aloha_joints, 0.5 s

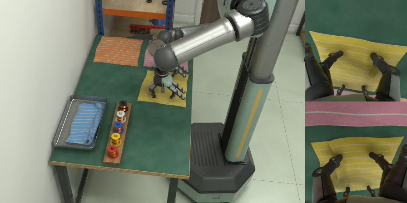R joints -14 -3 -17 109 -20 -102 -137, 332 -85 21, -8 2 -100, -99 12 8, 67, tips 0 -44 145, 23 103 129, 0 41 147, -23 102 129. L joints 71 20 -116 101 -62 -19 -18, 354 79 21, -8 0 -100, 99 -13 -8, 69, tips 0 46 145, 23 -102 129, 0 -41 147, -23 -102 129. Torso joints 847. Base. Camera 509 1373 1294, -6 -70 -71, -100 4 4
[1.247, 0.349, -2.029, 1.769, -1.080, -0.329, -0.313, 0.55, 0.000, 0.046, 0.145, 0.023, -0.102, 0.129, 0.000, -0.041, 0.147, -0.023, -0.102, 0.129, -0.236, -0.048, -0.291, 1.904, -0.347, -1.780, -2.398, 0.53, 0.000, -0.044, 0.145, 0.023, 0.103, 0.129, 0.000, 0.041, 0.147, -0.023, 0.102, 0.129, 0.847, 0.000, 0.000, 0.000]

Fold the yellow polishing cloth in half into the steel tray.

[1.237, 0.338, -2.029, 1.721, -1.079, -0.283, -0.343, 0.55, 0.000, 0.046, 0.145, 0.023, -0.102, 0.129, 0.000, -0.041, 0.147, -0.023, -0.102, 0.129, -0.223, -0.065, -0.273, 1.871, -0.344, -1.789, -2.417, 0.58, 0.000, -0.050, 0.145, 0.023, 0.103, 0.129, 0.000, 0.040, 0.147, -0.023, 0.103, 0.129, 0.845, 0.000, 0.000, 0.000]
